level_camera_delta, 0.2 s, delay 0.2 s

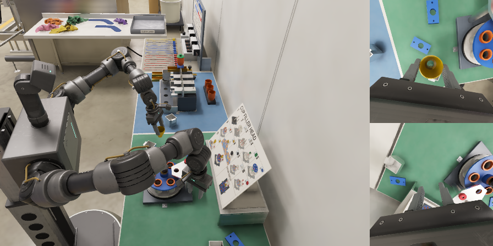R 68 852 591, 0 100 0, -81 0 58, 37. L -109 900 1027, 25 97 -8, -31 0 -95, 54. Base. Camera 1869, 2 64 77, 100 -3 0

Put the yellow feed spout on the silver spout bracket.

R500500500 L544486390500487500490 B500500500
